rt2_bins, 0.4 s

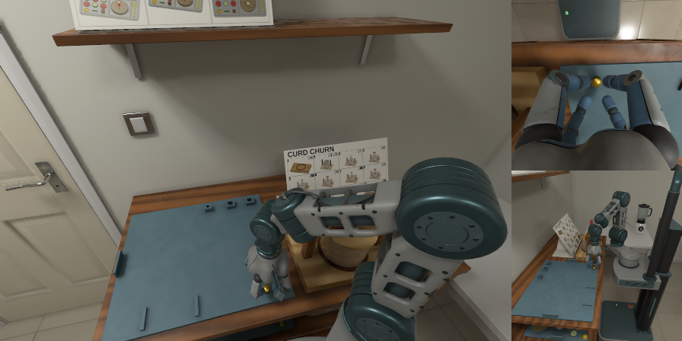R 321 42 65, 0 0 -100, 73 69 0, 36, tips 0 -27 157, 28 0 158, 0 28 157, -27 0 158. Base. Head -13 38. Camera 24 143 706, 77 -18 -62, -23 -97 0

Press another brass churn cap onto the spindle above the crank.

0 128 127 107 128 128 128 198 128 128 128 128 128 128 128 128 128 128 128 128 128 128 128 128 128
